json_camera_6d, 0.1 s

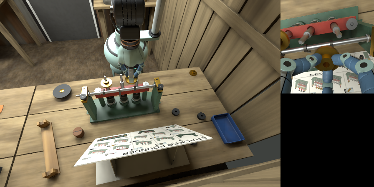R -35 -72 549, -3 57 82, 88 41 -25, 18, tips 0 -18 146, 13 9 146, -14 9 145. Base. Camera 685, 4 -57 -82
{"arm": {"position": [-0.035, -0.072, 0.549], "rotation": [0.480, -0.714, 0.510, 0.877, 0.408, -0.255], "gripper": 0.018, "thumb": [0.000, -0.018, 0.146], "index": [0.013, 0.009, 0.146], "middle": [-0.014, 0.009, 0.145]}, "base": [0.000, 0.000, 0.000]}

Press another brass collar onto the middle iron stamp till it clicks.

{"arm": {"position": [-0.073, -0.095, 0.555], "rotation": [0.481, -0.714, 0.509, 0.876, 0.415, -0.246], "gripper": 0.003, "thumb": [0.000, 0.005, 0.133], "index": [-0.014, -0.009, 0.126], "middle": [0.012, -0.006, 0.127]}, "base": [0.000, 0.000, 0.000]}
